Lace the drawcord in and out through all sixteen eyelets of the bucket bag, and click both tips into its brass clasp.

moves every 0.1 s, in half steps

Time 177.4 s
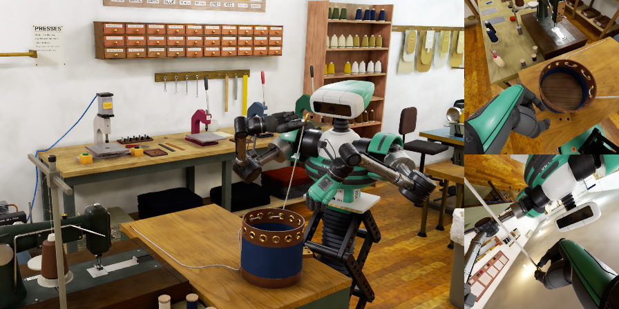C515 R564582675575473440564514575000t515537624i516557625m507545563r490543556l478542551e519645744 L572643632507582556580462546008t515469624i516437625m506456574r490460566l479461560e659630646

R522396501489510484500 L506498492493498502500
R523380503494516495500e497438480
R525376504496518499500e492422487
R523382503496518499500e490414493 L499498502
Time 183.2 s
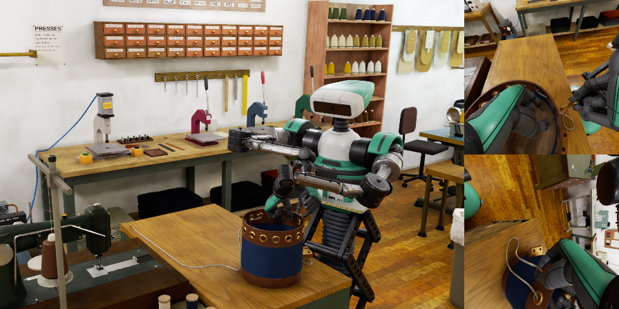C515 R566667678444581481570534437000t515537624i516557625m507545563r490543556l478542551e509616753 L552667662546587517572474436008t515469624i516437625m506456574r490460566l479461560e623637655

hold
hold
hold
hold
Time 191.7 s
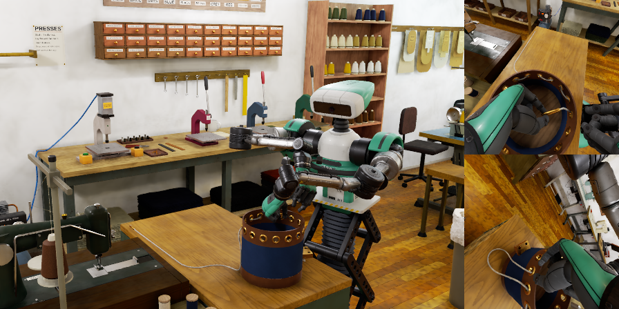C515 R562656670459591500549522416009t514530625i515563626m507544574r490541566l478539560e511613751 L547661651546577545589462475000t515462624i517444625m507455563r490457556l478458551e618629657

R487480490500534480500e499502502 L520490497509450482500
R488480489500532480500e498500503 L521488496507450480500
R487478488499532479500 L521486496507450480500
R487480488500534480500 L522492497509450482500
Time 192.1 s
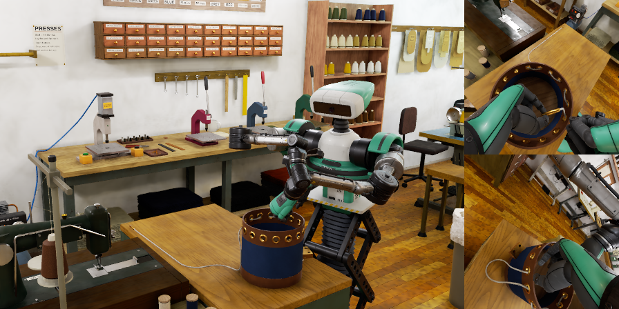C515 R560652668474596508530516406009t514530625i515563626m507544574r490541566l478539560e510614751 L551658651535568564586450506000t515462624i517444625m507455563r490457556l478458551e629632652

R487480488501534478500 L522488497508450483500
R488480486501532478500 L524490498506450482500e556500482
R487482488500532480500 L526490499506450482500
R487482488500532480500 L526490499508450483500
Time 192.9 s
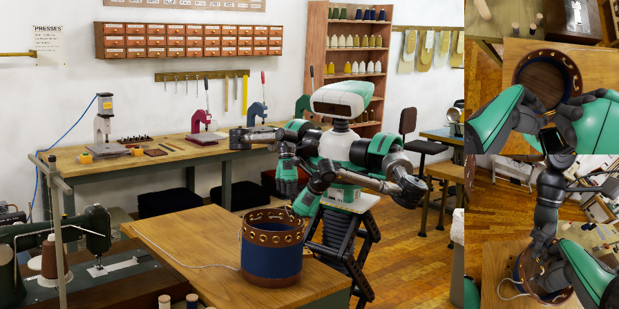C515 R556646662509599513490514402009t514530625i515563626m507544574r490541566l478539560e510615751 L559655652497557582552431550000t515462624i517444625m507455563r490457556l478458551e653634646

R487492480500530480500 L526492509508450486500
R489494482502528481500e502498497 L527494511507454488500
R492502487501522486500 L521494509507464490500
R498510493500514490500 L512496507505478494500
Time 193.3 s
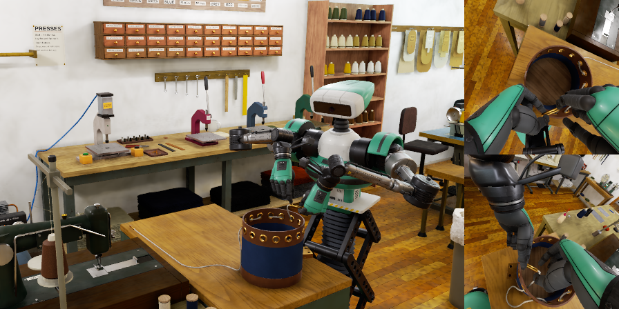C515 R554645658525596510471517406009t514530625i515563626m507544574r490541566l478539560e511615750 L564653654473554580525424560000t517462624i517443625m507455563r490457556l478458551e663633646

R503522500501506496500 L505498504502488497500
R506526502
R506522502
hold
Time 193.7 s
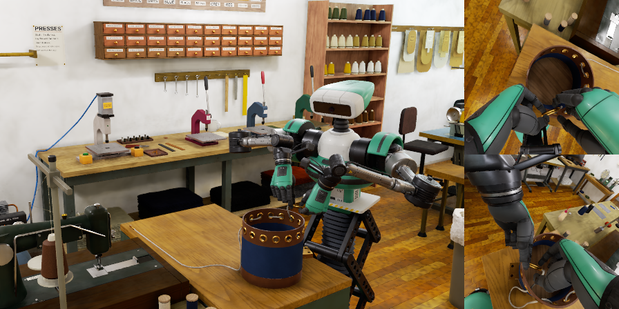C515 R555650658527596510470518406009t514530625i515563626m507544574r490541566l478539560e510618751 L564653654471554579522423560000t517462624i517443625m507455563r490457556l478458551e664633646

R502502501
Lt500489497
R500500500
R498500499t500507500i500494500
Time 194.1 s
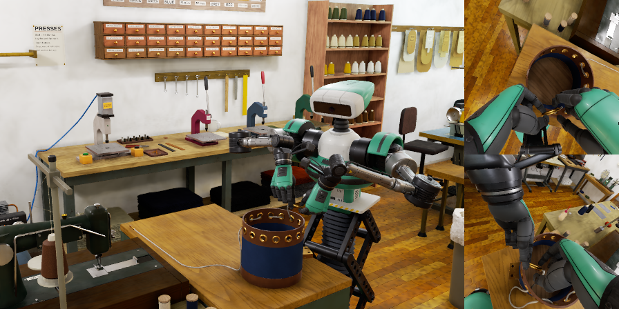C515 R555650658527596510470518406009t514530625i515563626m507544574r490541566l478539560e510618751 L564653654471554579522423560000t516462624i517444625m507455563r490457556l478458551e664633646

R500502497
R500502497i501494500
Rt501506500i501493500
Rt501502499i501497499
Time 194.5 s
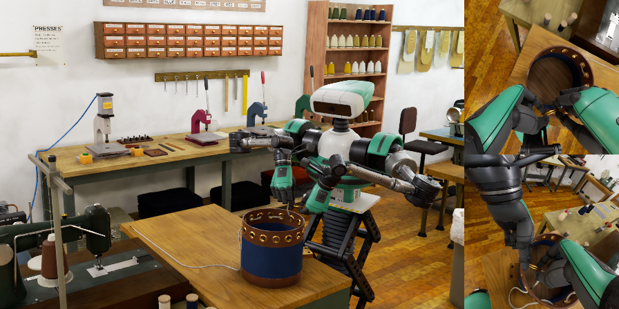C515 R555650658527596510470518406000t515536625i516557627m507544574r490541566l478539560e510618750 L564653654471554579522423560000t516462624i516443625m507455563r490457556l478458551e664633646

Rt501506498i501494498l500500499
Rt501511496i501491496m500500497r500500497l501500497
Rt501512496i501490496
Rt501512496i502489496m500500497
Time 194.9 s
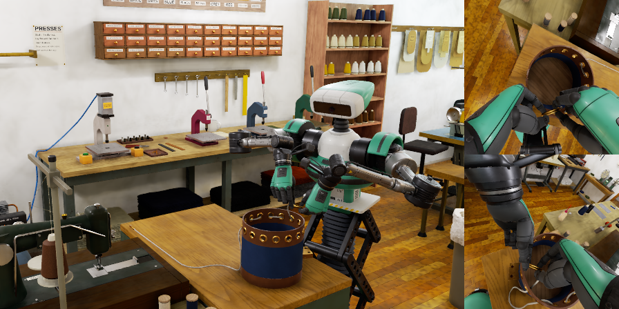C515 R555650658527596510470518406000t515537624i516556626m507544571r490541563l479539557e510618750 L564653654471554579523423560000t516462624i516443625m507455563r490457556l478458551e664633646

Rm500500497r500500497l501500498
Rm500500497l500500498
Rm500500497r500500497l500500498
Rm500500497r500500497l500500498
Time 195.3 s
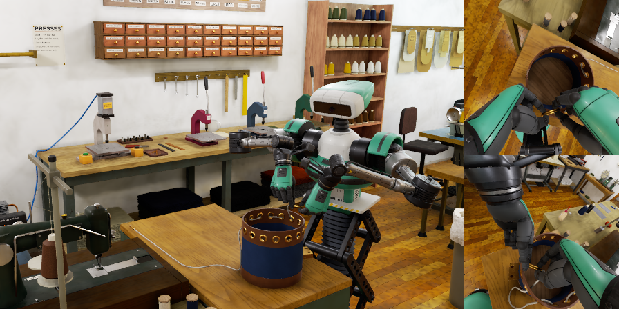C515 R555650658527596510470518406000t515538624i517556626m507544568r490541561l479539555e510618750 L564653654471554579523423560000t516462624i516443625m507455563r490457556l478458551e664633646

Lt501494498i501506498
Rm500500497r500501497l500501498 Lt499500500i500501500
Lt500501500i500499500
Rm500500497l500501498 Lt500502500i500498500
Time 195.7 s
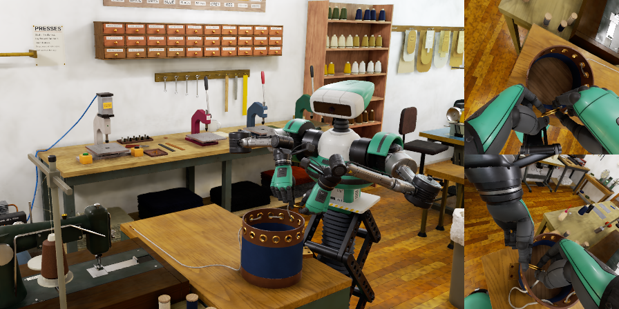C515 R555650658527596510470518406000t515538624i517556626m507544565r490541557l479540553e510618750 L564653654471554579523423560001t516464625i516442626m507455563r490457556l478458551e664633646

Lt500502500i500498500
Rm500501498r499501499l500501499 Lt500503500i499497500
Lt500505500i499496500m500502503r500501502l500501501
Lm500501503r500502506l501502505
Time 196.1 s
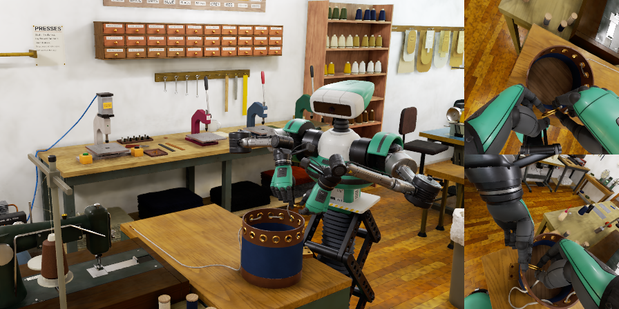C515 R555650658527596510470518406000t515538624i517556626m507545563r490542556l478541551e510618750 L564653654471554579523423560005t516467625i516439625m507455563r490457557l478459551e664633646

Lm500501507r500501505l500501504
Lr500501503l500501503
Lr500500502l500500502
Lm500500502r500500502
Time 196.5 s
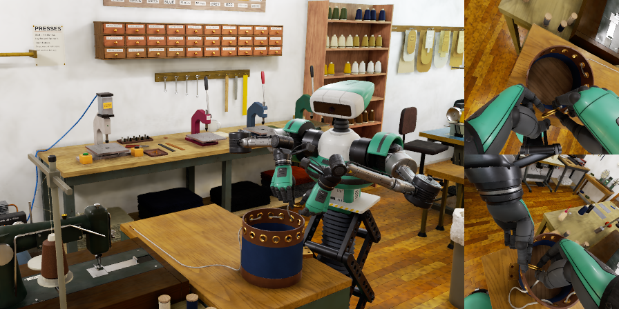C515 R555650658527596510470518406000t515538624i517556626m507545563r490542556l478541551e510618750 L564653654471554579523423560008t516470624i516437625m507456570r490459562l478460556e664633646

L502496494t499500500m500500502r500499503l501500502
L506488485m500500502r500500502
L509484479m500500502r500500502l500500502
R500500500 L510484477m500500502
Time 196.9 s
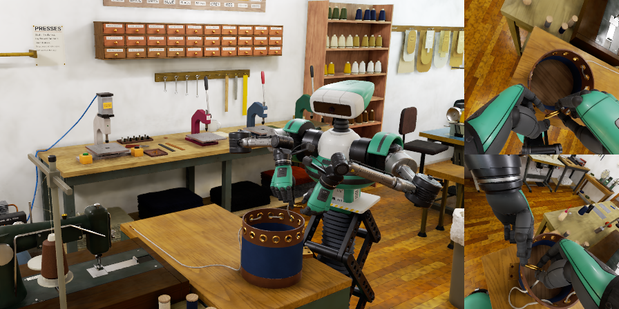C515 R555650658527596510470518406000t515538624i517556626m507545563r490542556l478541551e510618750 L565651651471554579523423560008t515470624i516437625m507456572r490459565l478460558e664632646

R494506498500492497500 L514498488504494495500r500501501l500500501
R488518493502478494500 L519518505508482489500m499500502r500501501
R483530490503466492500 L523538520514474485500l501501501
R481544488502458491500t502511497r500501499 L525548527518468483500e538506506
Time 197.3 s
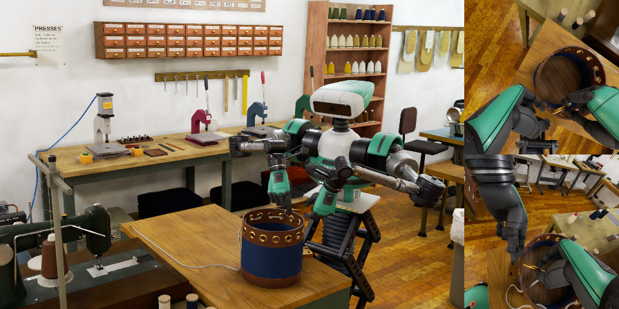C515 R552655656528595517488520403000t515538624i517556626m507545563r490542556l478541551e510622750 L569656652464551578508418557008t515470624i516437625m506457574r490460566l479461559e668633647

R484550491499454492500 L519554527518466483500
R492552494497454490500 L511556526516466485500
R497544498494460491500 L506550522514472488500
R497534500495472494500 L502536517510480493500
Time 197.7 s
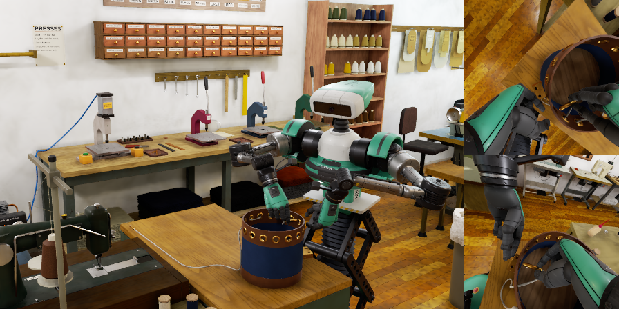C515 R551664655528593523517519403000t515538625i517556626m507545563r490543556l478541551e512630748 L571666657453546575489413547008t515470624i516437625m506457575r490460566l479461560e674635648

R499520502497484498500 L500520510505486496500
R502508501498492499500
hold
hold
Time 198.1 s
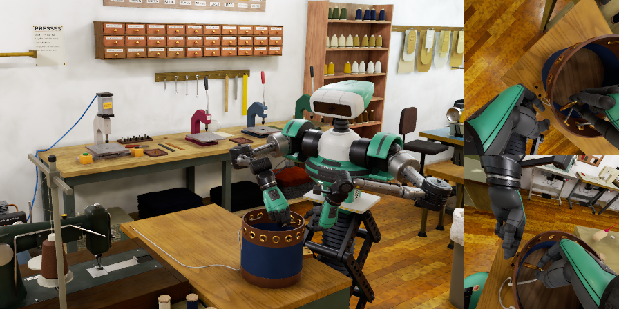C515 R551667655528593524525517405000t515538625i517556626m507545563r490543556l478541551e512633748 L571668658449546573485412544008t515470624i516437625m506457575r490460566l479461560e675636649

R508498503501504506500 L499500502
R515498506500504510500e496484502 L496500502
R526496509e497484500 L492502504
R530496510 L492502504
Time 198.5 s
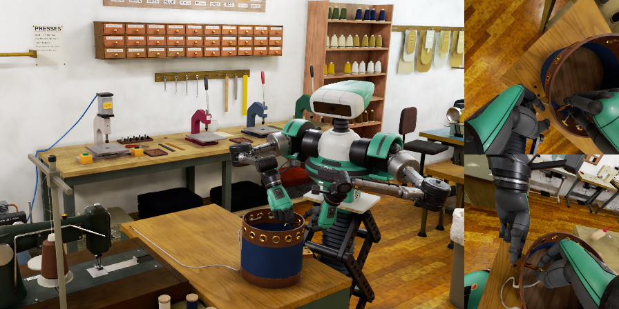C515 R554667657524594524523518404000t515538625i517556626m507545563r490543556l478542551e512630748 L569668659449546573485412544008t515470624i516437625m506457575r490460566l479461560e674637649

R533498510 L490502503
R530500510 L490502503
R518500506
R506500502 L499500502
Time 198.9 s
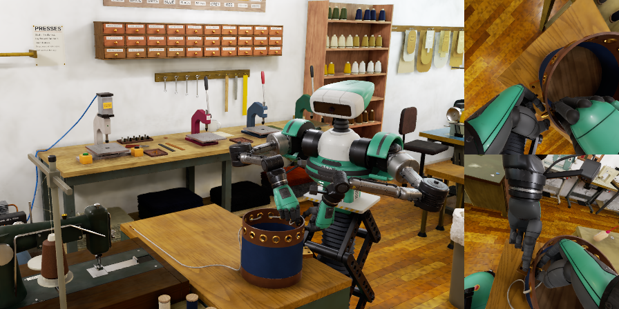C515 R559667658524594523523518404000t515538625i517556626m507545563r490543556l478541551e512630748 L568669659449546573485412544008t515470624i516437625m506457575r490460566l479461560e672637648

hold
Rt503511496
hold
hold
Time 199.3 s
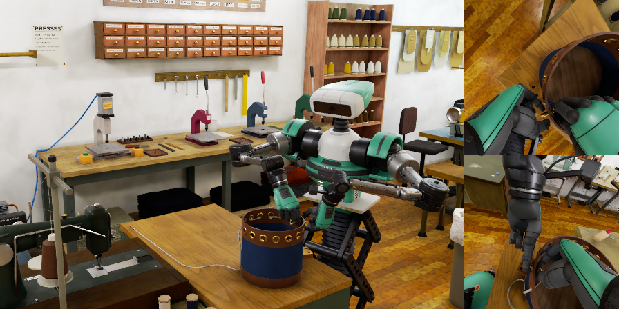C515 R559667658524594523523518404000t516538624i517556626m507545563r490543556l478541551e512630748 L568669659449546573485412545008t515470624i516437625m506457575r490460566l479461560e672637648

hold
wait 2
Lt500495500i500505500
hold
Lt500495500i500505500
